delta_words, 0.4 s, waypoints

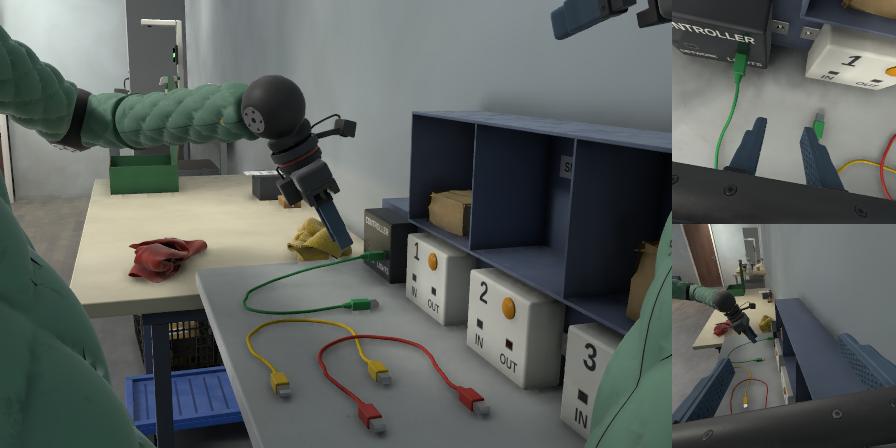R 218 -48 505, -13 16 98, 97 -20 16, 110. L 7 234 974, 44 89 11, 24 0 -97, 37. Camera 327, 0 22 98, 100 -1 0

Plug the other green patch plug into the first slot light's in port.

R right 1 down 1 tipaway 0 L left 11 down 7 near 64 tipaway 0
